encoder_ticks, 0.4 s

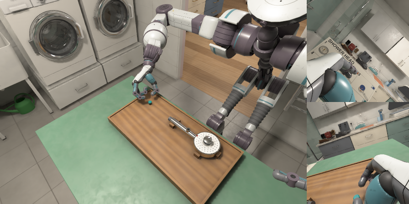R joints 146 99 -118 137 62 -28 85, 593 -298 62, 24 73 -64, 96 -29 3, 16, tips 24 32 133, 26 84 135, 9 54 93. L joints 65 32 14 122 56 -69 75, 758 310 276, 49 -85 -19, -87 -49 -7, 119, tips 21 13 152, 30 -130 154, 6 -130 154. Torso joints 288. Camera 1011 208 701, -46 -52 -71, -72 70 -5
3706,3177,706,3608,2751,1729,3019,16,24,32,133,26,84,135,9,54,93,2784,2408,2209,3437,2682,1259,2904,119,21,13,152,30,-130,154,6,-130,154,288

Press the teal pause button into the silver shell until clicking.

3695,3134,668,3606,2618,1748,3139,16,24,32,133,26,84,135,9,54,93,2784,2408,2209,3437,2683,1259,2904,119,21,13,152,30,-130,154,6,-130,154,288
